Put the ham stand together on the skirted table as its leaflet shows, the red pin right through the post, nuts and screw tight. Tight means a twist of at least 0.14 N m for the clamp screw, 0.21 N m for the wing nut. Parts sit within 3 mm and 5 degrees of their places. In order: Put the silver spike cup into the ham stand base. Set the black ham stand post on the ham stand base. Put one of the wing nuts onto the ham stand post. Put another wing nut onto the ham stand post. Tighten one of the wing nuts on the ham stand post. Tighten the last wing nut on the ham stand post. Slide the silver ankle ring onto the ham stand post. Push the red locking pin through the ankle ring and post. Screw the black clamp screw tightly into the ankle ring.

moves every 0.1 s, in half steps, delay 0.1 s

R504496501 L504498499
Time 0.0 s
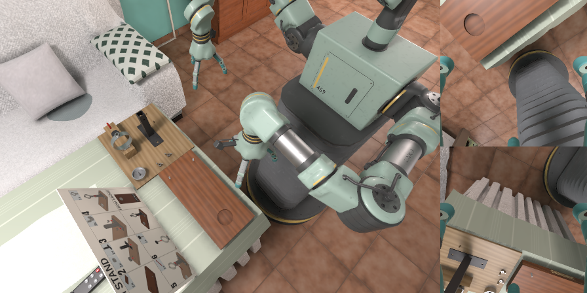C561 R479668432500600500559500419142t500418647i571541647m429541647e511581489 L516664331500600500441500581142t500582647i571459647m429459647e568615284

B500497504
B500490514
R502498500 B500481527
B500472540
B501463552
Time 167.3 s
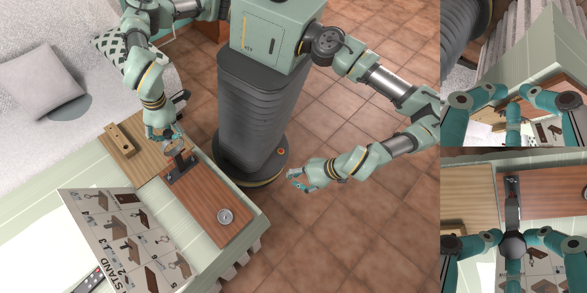C561 R455653349501600501512501401026t500478645i518510644m482510644e440601418 L558690327456588518529533410016t500516647i514492646m486492646e646633351

R499498504500500500500
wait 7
R501500504498498500500t500514493i482490490m518488489
R501502504499488498500t500504499i494497498m506496498
R501502504499446498500t500499500i501500500m499500500
R501502504499400498500t500498500i502501500m499501500
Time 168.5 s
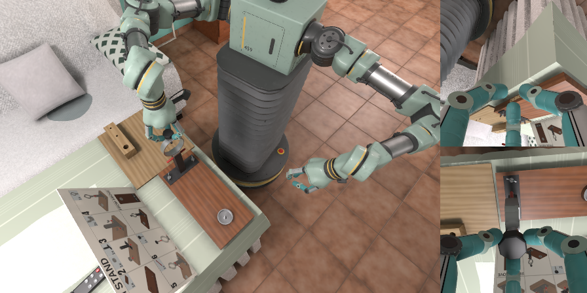C561 R455653349502600500516500401028t500477645i519511645m481510645e440601418 L558690327456588518529533410016t500516647i514492646m486492646e646633351

R499502504499364498500
R499502504497348497500
R499498504497344497500
R500496506496342499500
R499496504496342499500i499498500
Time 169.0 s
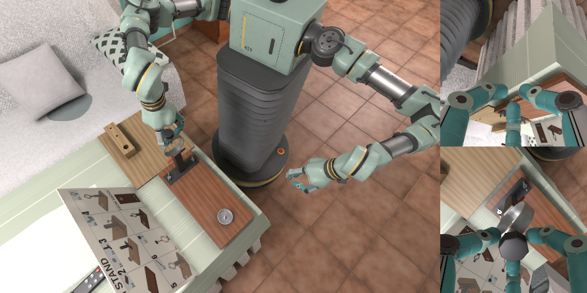C561 R455654349503600501589498454032t500475645i521513645m480511645e440599418 L558690327456588518529533410016t500516647i514492646m486492646e646633351

R501496504496340499500i498498499
R499498504496340499500t500501500
R499498504496340499500i498498499
R499498504496340499500
R501498504499342498500
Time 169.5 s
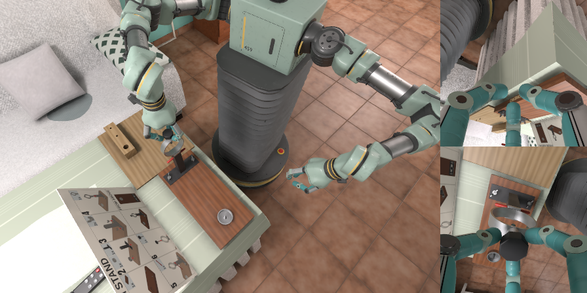C561 R455654349502600501581497559032t500475645i520512645m480511645e441597418 L558690327456588518529533410016t500516647i514492646m486492646e646633351

R501498504499342498500m502500499
R500498502497342497500
R500498502497340497500t500501500
R499498504496340499500
R501498504496340499500i498498499
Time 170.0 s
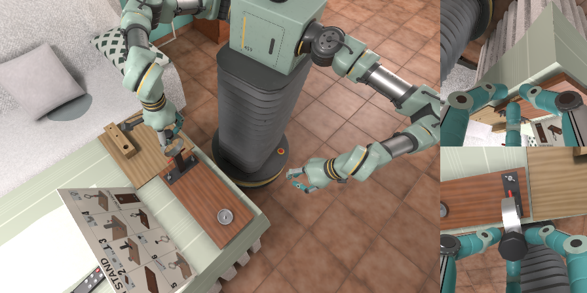C561 R455654349502600502484498599031t500475645i520512645m480511644e442595418 L558690327456588518529533410016t500516647i514492646m486492646e646633351

R501496504496340499500
R499496504497340497500t500501499
R499496504497340497500m502499499
R499498504497342497500
R501498504497342497500t500501500i498499500m502500500
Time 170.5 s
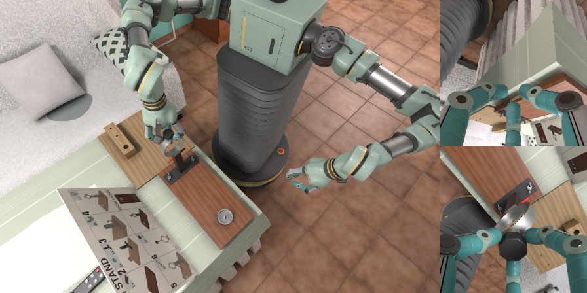C561 R455654349501600501404501530031t500476645i520511644m480511644e443594419 L558690327456588518529533410016t500516647i514492646m486492646e646633351

R501498504496342499500t500510497i487493495m513493495
R501498504496348499500t500519492i477486487m524487487
R501498504498388500500t500521490i474484483m527485483
hold
Rm526487484
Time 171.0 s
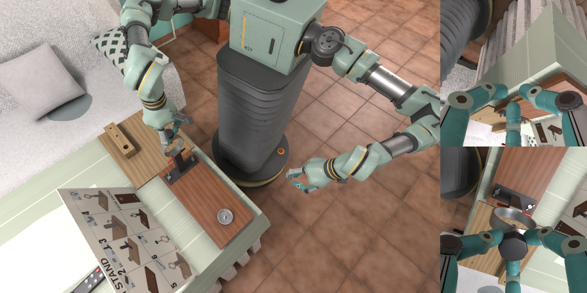C561 R455654349501600501422501438027t500478644i518511644m481510644e442593419 L558690327456588518529533410016t500516647i514492646m486492646e646633351

hold
hold
hold
R500498502500546500500
R500498502502592500500
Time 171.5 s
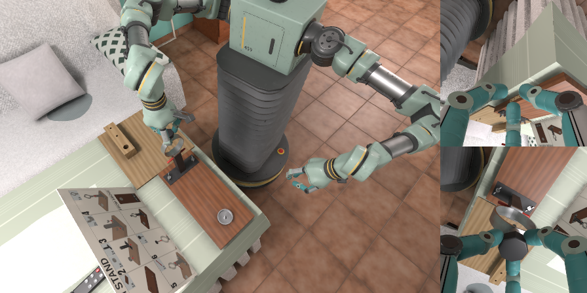C561 R455654349501600501425502433027t500478644i518511644m481510644e442593419 L558690327456588518529533410016t500516647i514492646m486492646e646633351

R499498504502628500500
R499498504501642502500
R499498504501648502500
R499498504501650502500
R499498504501650502500e500514494
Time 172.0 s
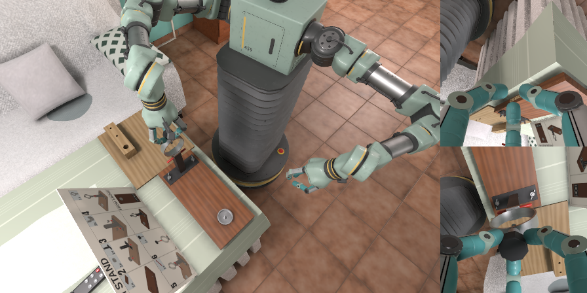C561 R455654349501600501400501505027t500478644i519511644m482510644e443593419 L558690327456588518529533410016t500516647i514492646m486492646e646633351

R499498504502650500500
R499498504504650501500
R499498504504650501500
R501498504503650503500
R501498504503650503500
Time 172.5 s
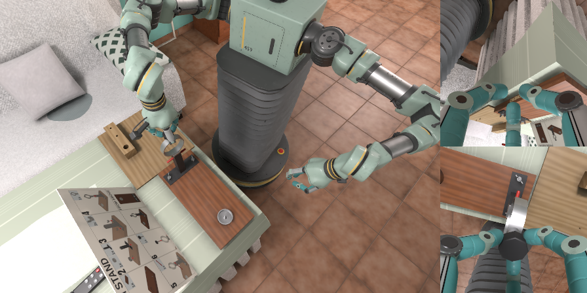C561 R455654349502600502463499593027t500478644i519511644m482510644e442595418 L558690327456588518529533410016t500516647i514492646m486492646e646633351

R501498504503650503500
R499498504502650500500
R499498504502650500500
R499498504502650500500
R499498504504650501500
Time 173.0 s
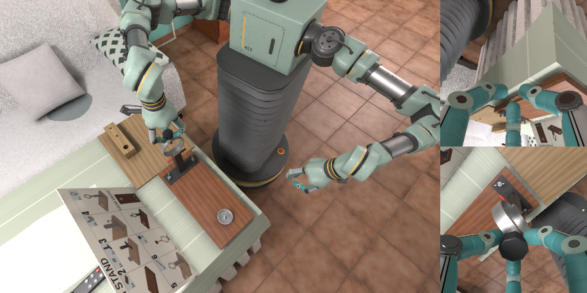C561 R455654349502600501561498579027t500478644i519511644m482510644e441596419 L558690327456588518529533410016t500516647i514492646m486492646e646633351

R501498504504650501500
R501498504504650501500
R501498504504650501500
R499498504502650500500
R499498504502650500500
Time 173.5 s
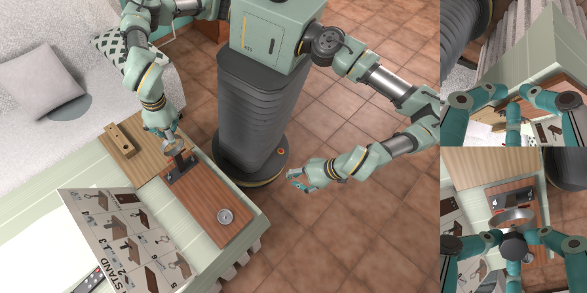C561 R455654349502600501599498487027t500478644i519511644m482511644e441598418 L558690327456588518529533410016t500516647i514492646m486492646e646633351

R501498504502650500500
R501498504502650500500e498520493
R501498504502650500500
R499498504502642500500
R499498504502604500500
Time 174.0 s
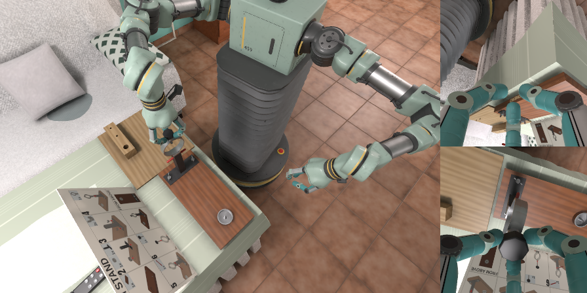C561 R455654349502600501548500412027t500478644i519511644m482511644e440600418 L558690327456588518529533410016t500516647i514492646m486492646e646633351

hold
R501498504500524500500
hold
hold
hold
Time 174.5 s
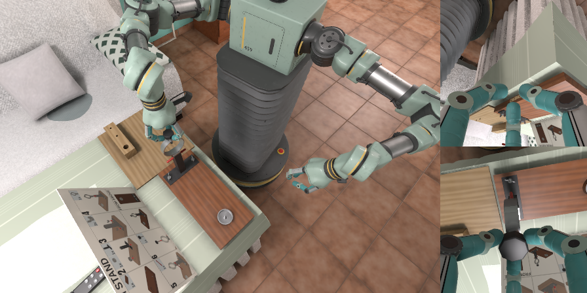C561 R455654349502600501504501400027t500478644i519511644m482511644e439601418 L558690327456588518529533410016t500516647i514492646m486492646e646633351

hold
Rt500519491i473484482m525487484
Rt500514494i479488488m520490489
R501498504500498500500t500505498i492496497m507496497
R501498504500488500500t500499500i501500500m499500500
R501498504498448500500t500499500i501501500m499501500
R499498504499404498500t500499500
R499498504497370497500
R500498502497356497500
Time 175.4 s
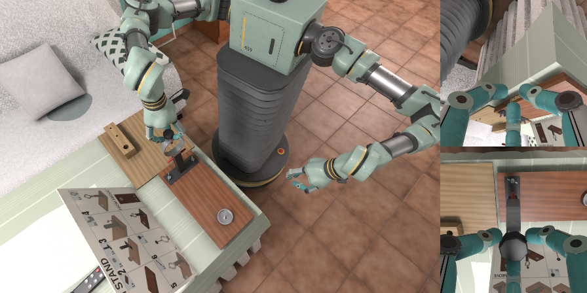C561 R455654349502600501527500404032t500476645i521512645m479512645e439601418 L558690327456588518529533410016t500516647i514492646m486492646e646633351

R500498502496352499500i499499499
R499498504496350499500
R499498504496348499500i499498499m502499499
R499498504498348500500
R499498504498348500500
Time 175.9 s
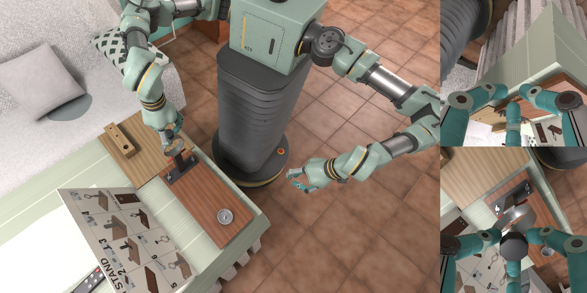C561 R455654349503600501596498472032t500476645i521512645m480512645e440598418 L558690327456588518529533410016t500516647i514492646m486492646e646633351

R499498504496348499500
R499498504497348497500
R501496504497348497500t500501499
R499496504496348499500m502499500
R501498504496348499500
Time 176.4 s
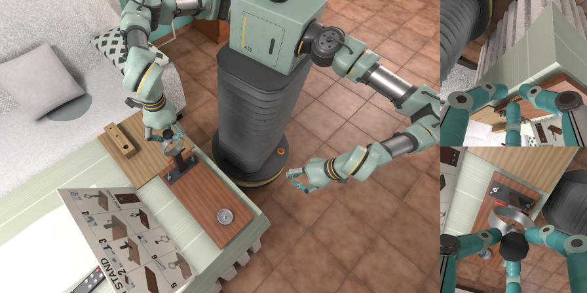C561 R455654349502600502571497570031t500476645i521512645m480511644e441597418 L558690327456588518529533410016t500516647i514492646m486492646e646633351

R501498504496348499500
R501498504498348500500m503500499
R499498504498348500500
R500498502499348498500i498498500m503500499
R500498502497348497500t500501500m503500499
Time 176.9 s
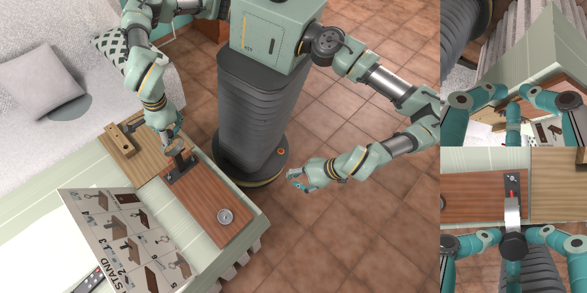C561 R455654349501600502474498597031t500476644i521512645m480511645e442595418 L558690327456588518529533410016t500516647i514492646m486492646e646633351

R500496502497348497500
R499498504497348497500
R499498504496348499500
R501498504496348499500i498498499
R501498504496348499500t500500501i497498500m503498500
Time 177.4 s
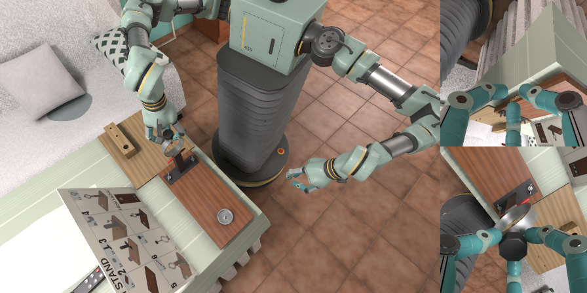C561 R455654349501600501403501525031t500476644i521511645m481512645e443594419 L558690327456588518529533410016t500516647i514492646m486492646e646633351

R501498504499348498500t500509497i485492494m513492494
R499498504499356498500t500519492i475486486m524486486
R501498504499396498500t500522489i473484482m527485483
R501498504498440500500i475484483
Rm526486483
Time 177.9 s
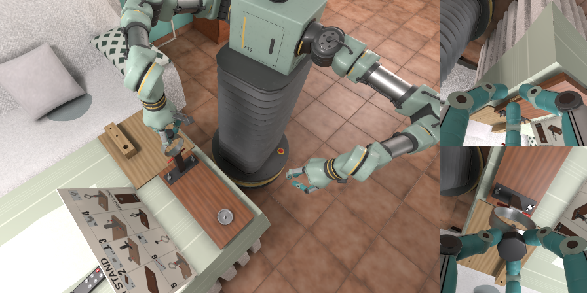C561 R455654349502600501426502433027t500477645i517511645m482510644e443593419 L558690327456588518529533410016t500516647i514492646m486492646e646633351

hold
hold
hold
R499498504500546500500
R499498504502592500500
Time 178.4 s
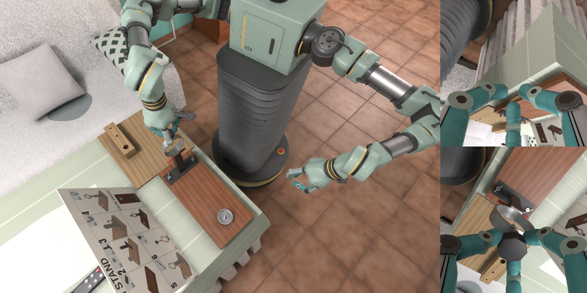C561 R455654349501600500433501425027t500477645i518511645m482510644e442593419 L558690327456588518529533410016t500516647i514492646m486492646e646633351

R501498504502630500500
R501498504502644500500i476483483
R501498504502648500500
R501498504504650501500
R500498502504650501500e502516492
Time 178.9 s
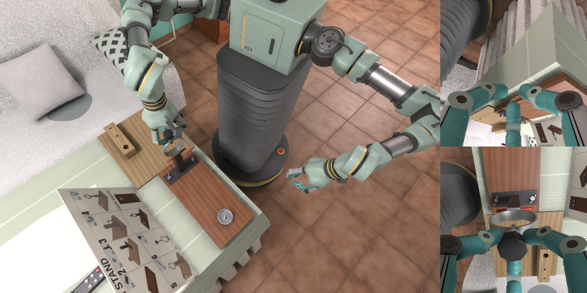C561 R455654349501600501400501495027t500477645i518510645m483511644e442594419 L558690327456588518529533410016t500516647i514492646m486492646e646633351

R500498502503650503500
R500498502501650502500
R499498504501650502500
R499498504502650500500
R499498504504650501500m524485484
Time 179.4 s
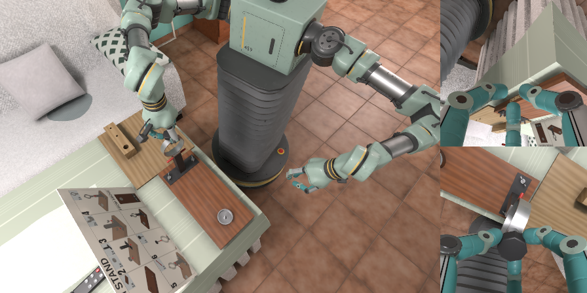C561 R455654349501600501445500584027t500477645i519510645m483511644e442595418 L558690327456588518529533410016t500516647i514492646m486492646e646633351

R499498504504650501500
R501498504504650501500
R501498504503650503500
R501498504504650501500
R501498504502650500500
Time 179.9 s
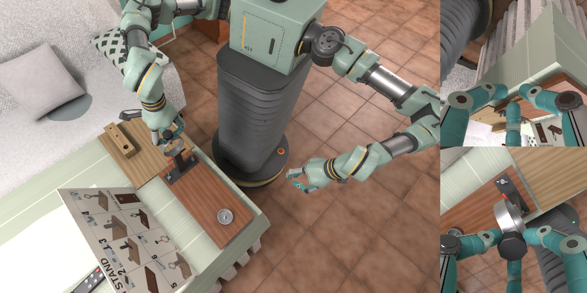C561 R455654349502600502544498590027t500477645i519510645m483511644e441596418 L558690327456588518529533410016t500516647i514492646m486492646e646633351

R499498504502650500500
R499498504504650501500
R499498504504650501500
R501498504504650501500m523484484
R501498504502650500500
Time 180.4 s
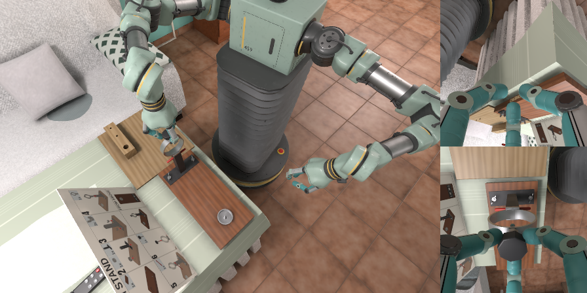C561 R455654349502600501600497507027t500477645i519510645m483511644e441598418 L558690327456588518529533410016t500516647i514492646m486492646e646633351

R501498504502650500500
R499498504502650500500
R499498504504650501500
R499498504502642500500
R501498504502604500500
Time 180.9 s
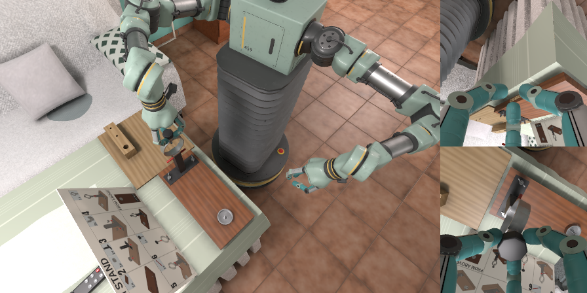C561 R455654349502600501557499418027t500477645i518510645m483511644e440599418 L558690327456588518529533410016t500516647i514492646m486492646e646633351

hold
R500498506500524500500
hold
hold
hold
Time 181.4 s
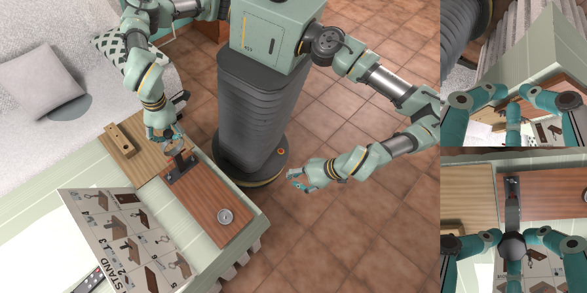C561 R455654349502600501514500401027t500477645i518510645m483511644e439600418 L558690327456588518529533410016t500516647i514492646m486492646e646633351

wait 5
R499498504500498500500t500511495i487491493m512491493
R499498504500486500500t500501500i499500500m501500500
R501498504498446500500t500499500i501501500m499501500
R500498506499400498500t500498500i501500500m499501500
R499498504497366497500
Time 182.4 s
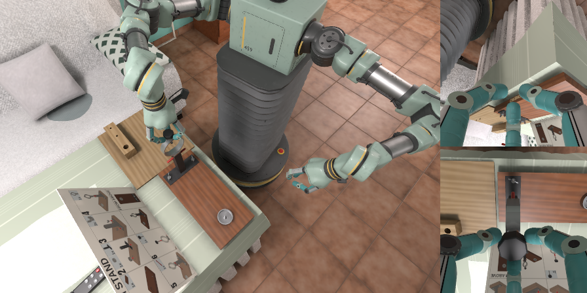C561 R455654349502600501529500404031t500475645i520512646m481512645e440600418 L558690327456588518529533410016t500516647i514492646m486492646e646633351

R499498504497350497500
R499496504496344499500
R499496504496340499500
R499498504496340499500i499499499
R501498504496340499500
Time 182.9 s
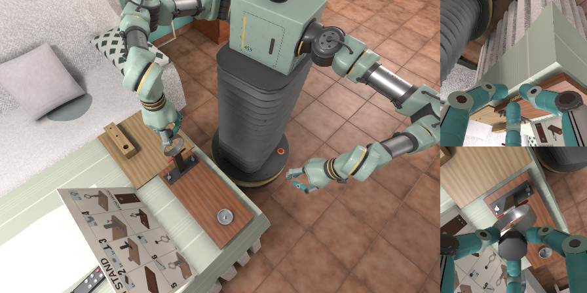C561 R455654349503600501597498477032t500474645i521512646m481512645e440598419 L558690327456588518529533410016t500516647i514492646m486492646e646633351

R499498504496342499500t500502500
R501496504496340499500
R499498504496340499500
R499498504498340500500i499498500
R499498504499342498500i499498499m502499499
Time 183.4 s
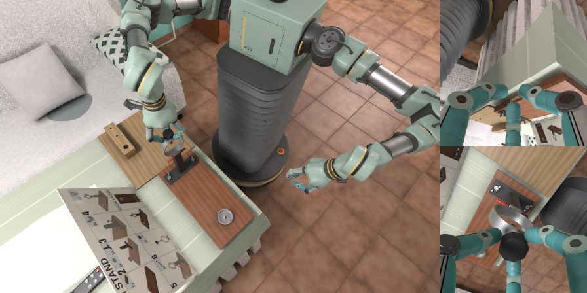C561 R455654350502600501564498577032t500475645i521511645m480512645e441596419 L558690327456588518529533410016t500516647i514492646m486492646e646633351

R500498502499342498500
R501498502497342497500
R501498504497340497500t500501499
R501496504496340499500
R499496504496340499500t500502499i498499499m503499499
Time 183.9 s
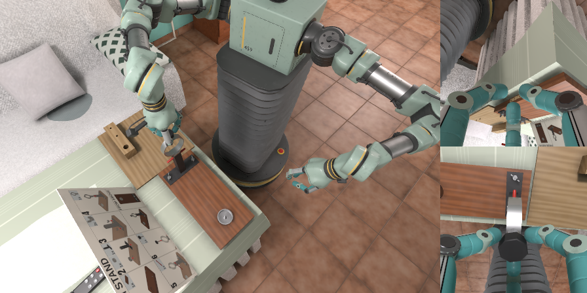C561 R455655349502600502471498596031t500475645i521511645m480512645e442595418 L558690327456588518529533410016t500516647i514492646m486492646e646633351

R499498504496340499500i498499500
R499498504497340497500
R499498504497340497500i498498500
R499498504497342497500t500500501i497498499m502499500
R501498504496342499500t500509497i485492493m513492494
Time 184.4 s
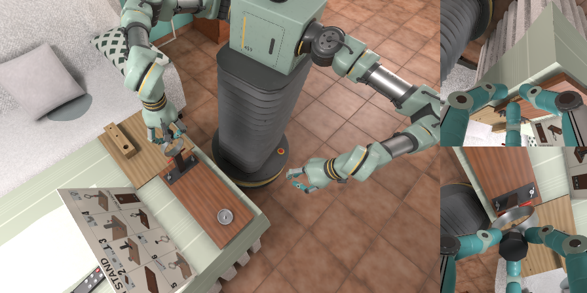C561 R455654349501600501401501516031t500476644i521511645m480511645e442594419 L558690327456588518529533410016t500516647i514492646m486492646e646633351

R501498504498350500500t500518492i475486486m524487487
R501498504498390500500t500522489i473484482m527486483
R501498504500436500500i474484483
Rt500520490m526487484
hold
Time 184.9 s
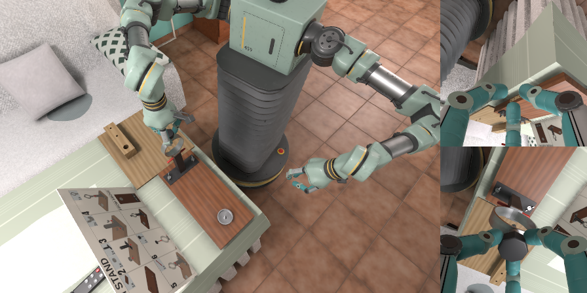C561 R455655349501600501426501432027t500478644i518511645m482510644e442593419 L558690327456588518529533410016t500516647i514492646m486492646e646633351

hold
hold
hold
R501498504500546500500
R501498504500592500500
R501498504502630500500
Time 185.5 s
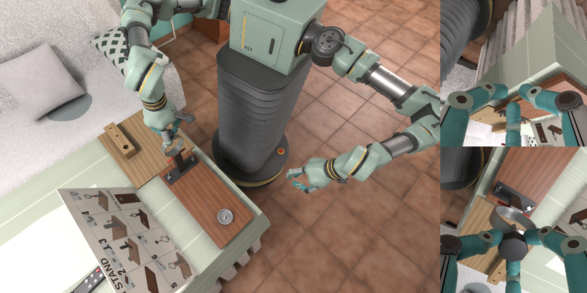C561 R455655349501600501425501434027t500478644i519511645m482510644e442593419 L558690327456588518529533410016t500516647i514492646m486492646e646633351

R499498504502644500500i475483483
R499498504502648500500e500514492
R499498504502648500500
R499498504502650500500
R499498504503650503500
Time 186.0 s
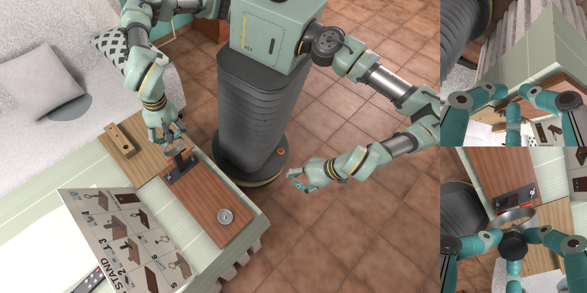C561 R455655350501600501401501513027t500477644i519510645m483510644e442594419 L558690327456588518529533410016t500516647i514492646m486492646e646633351

R501498502503650503500
R501498502503650503500
R501498502501650502500
R499498504502650500500
R499498504502650500500
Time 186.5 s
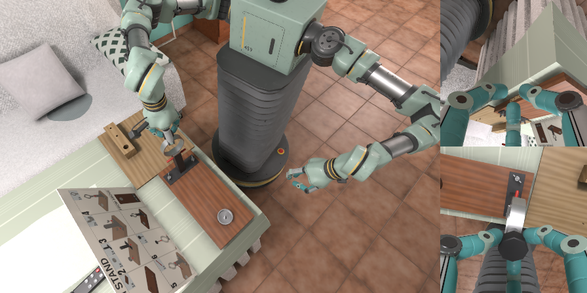C561 R455655349501600502471499596027t500477644i519510645m483510644e442595418 L558690327456588518529533410016t500516647i514492646m486492646e646633351

R499498504504650501500
R499498504504650501500
R499498504504650501500
R499498504504650501500i474484483m524486485
R499498506504650501500
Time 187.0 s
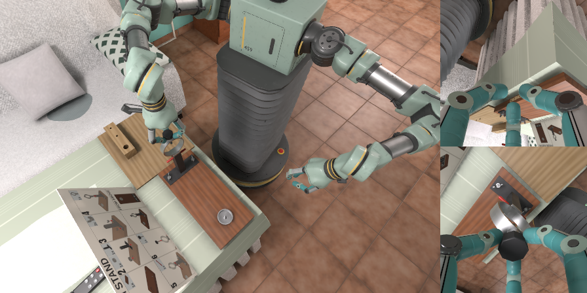C561 R455655349502600502567497574027t500477644i519510645m483510644e441596418 L558690327456588518529533410016t500516647i514492646m486492646e646633351

R500498506502650500500
R501498504501650502500e497518495
R501498504501650502500
R501498504504650501500
R501498504504650501500
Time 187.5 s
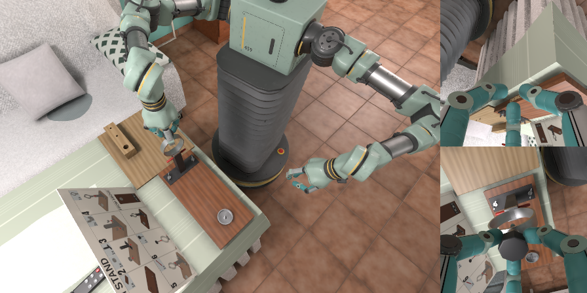C561 R455655349502600501598498479027t500477644i520510645m483510644e440598419 L558690327456588518529533410016t500516647i514492646m486492646e646633351

R499498504502650500500
R501498504502650500500
R499498506502642500500
R500498506502604500500
R501498504500560500500m523485485
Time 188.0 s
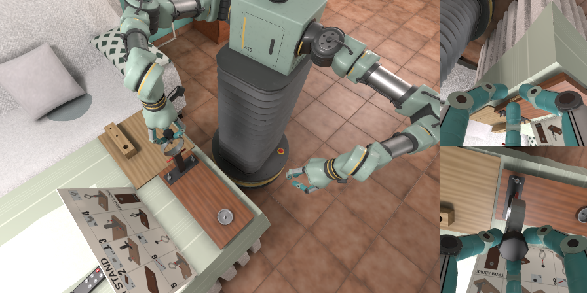C561 R455655349502600501532500405027t500477644i520510645m483510644e439600418 L558690327456588518529533410016t500516647i514492646m486492646e646633351

hold
hold
hold
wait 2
R499498504500496500500t500511496i486492493m512492494
R499498504500486500500t500500501i499500500m501500500
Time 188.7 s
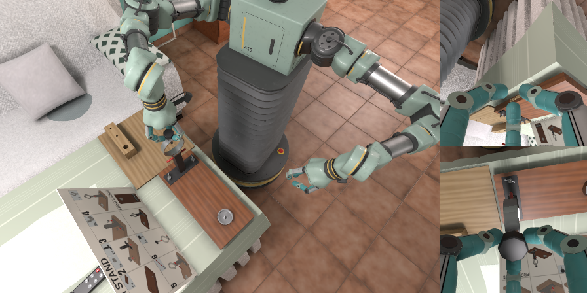C561 R455655349502600500507500400027t500477644i520510645m483510644e439601418 L558690327456588518529533410016t500516647i514492646m486492646e646633351

R499498504500448498500t500499500i501501500m499501500
R501498504499408498500t500499500i501500500m499501500
R501498504499374498500t500499499
R499498504496360499500
R499498504496354499500
